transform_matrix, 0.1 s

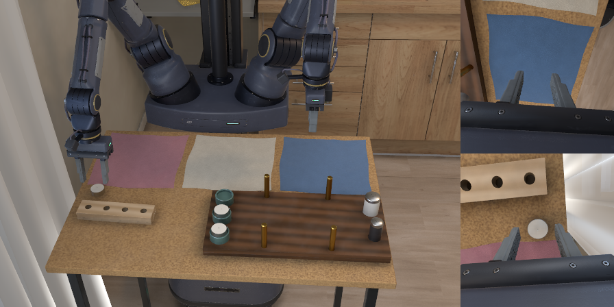R 503 -288 56, 17 -1 -99, -5 -100 0, 53. L 344 297 146, 0 0 -100, -100 1 0, 41. Base. Camera 1626 215 1026, -79 -9 -61, -9 100 -3
right matrix: 0.984 -0.055 0.167 0.503 -0.054 -0.999 -0.008 -0.288 0.168 -0.001 -0.986 0.056; gripper: 0.053
left matrix: -0.005 -1.000 0.003 0.344 -1.000 0.005 0.000 0.297 0.000 -0.003 -1.000 0.146; gripper: 0.041
base: 0.000 0.000 0.000

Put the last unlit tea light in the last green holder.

right matrix: 0.984 -0.055 0.167 0.503 -0.054 -0.999 -0.008 -0.288 0.167 -0.002 -0.986 0.051
